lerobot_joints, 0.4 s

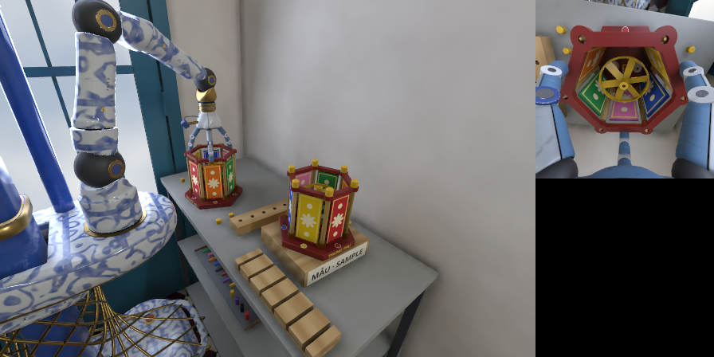R joints -37 9 -20 114 2 59 -51, 414 116 190, -2 -2 -100, 39 92 -3, 142, tips 0 -88 143, 74 42 145, -75 42 144. Torso joints 478. Base. Camera 55 -745 542, 52 72 -46, 81 -58 2
{"j1.pos": -36.7, "j2.pos": 9.1, "j3.pos": -19.7, "j4.pos": 114.1, "j5.pos": 2.4, "j6.pos": 58.6, "j7.pos": -51.2, "grip.pos": 100, "thumb_x.pos": 0.0, "thumb_y.pos": -87.6, "thumb_z.pos": 142.8, "index_x.pos": 74.1, "index_y.pos": 42.3, "index_z.pos": 144.5, "middle_x.pos": -74.6, "middle_y.pos": 42.1, "middle_z.pos": 144.1, "t1.pos": 478.0, "forward.pos": 0.0, "left.pos": 0.0, "turn_left.pos": 0.0}

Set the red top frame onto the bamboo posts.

{"j1.pos": -36.4, "j2.pos": 9.9, "j3.pos": -19.5, "j4.pos": 115.2, "j5.pos": 2.7, "j6.pos": 56.8, "j7.pos": -51.5, "grip.pos": 100, "thumb_x.pos": 0.0, "thumb_y.pos": -88.7, "thumb_z.pos": 142.2, "index_x.pos": 75.3, "index_y.pos": 42.6, "index_z.pos": 143.8, "middle_x.pos": -76.0, "middle_y.pos": 42.4, "middle_z.pos": 143.4, "t1.pos": 478.0, "forward.pos": 0.0, "left.pos": 0.1, "turn_left.pos": 0.0}
